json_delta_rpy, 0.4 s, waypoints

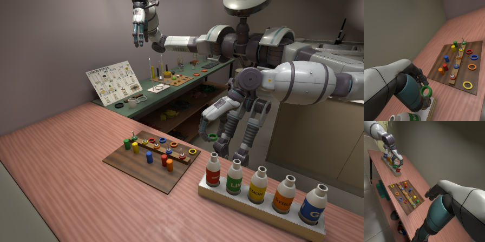R 539 -364 516, 0 0 -100, 74 68 0, 119, tips 21 -14 152, 30 130 154, 6 130 155. L 640 264 227, 0 0 -100, -93 36 0, 31, tips 21 -31 153, 34 -83 155, 8 -82 154. Base. Camera 1130 661 677, -55 -66 -52, -75 66 -4

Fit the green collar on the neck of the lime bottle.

{"right": {"position": {"x": -0.3, "y": 0.1, "z": 0.1}, "rotation": {"roll": -0.1, "pitch": 0.0, "yaw": 0.0}, "thumb": {"thumb_x": 0.0, "thumb_y": 0.1, "thumb_z": 0.0}, "index": {"index_x": 0.0, "index_y": -0.1, "index_z": 0.0}}, "left": {"position": {"x": 30.6, "y": 129.8, "z": 28.1}, "rotation": {"roll": 0.4, "pitch": 0.1, "yaw": 10.7}, "grip": 0.14, "thumb": {"thumb_x": 1.2, "thumb_y": -11.1, "thumb_z": -2.1}, "index": {"index_x": -1.0, "index_y": 7.2, "index_z": -1.6}, "middle": {"middle_x": -0.2, "middle_y": 3.9, "middle_z": -1.2}}, "base": {"forward": 0.1, "left": 0.0, "turn_left": 0.0}}
